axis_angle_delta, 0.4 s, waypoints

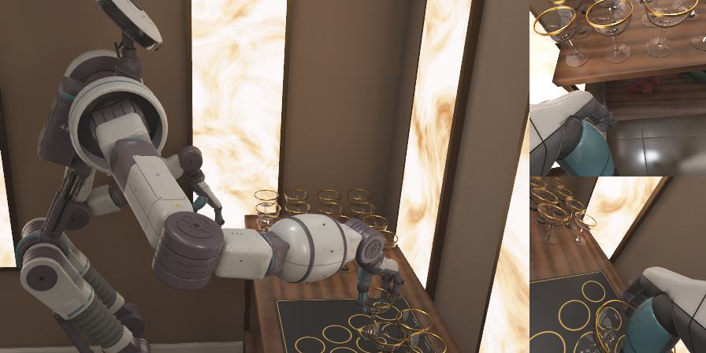R 650 -519 862, 0 0 -100, 93 36 0, 72, tips 22 13 153, 30 107 155, 5 105 155. L 365 209 747, -42 -26 -87, -89 -8 46, 119, tips 21 14 152, 30 -130 154, 6 -130 154. Base. Camera -86 -1654 1732, 32 87 -38, 94 -33 4

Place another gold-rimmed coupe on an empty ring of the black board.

right position: 0.2 -0.9 -2.6; gripper: 5.8; thumb: 0.1 1.1 -0.1; index: 0.0 -0.9 0.0; middle: 0.0 -0.3 0.0
left position: 0.0 0.0 0.0; index: 0.0 0.0 0.0; middle: 0.0 0.0 0.0
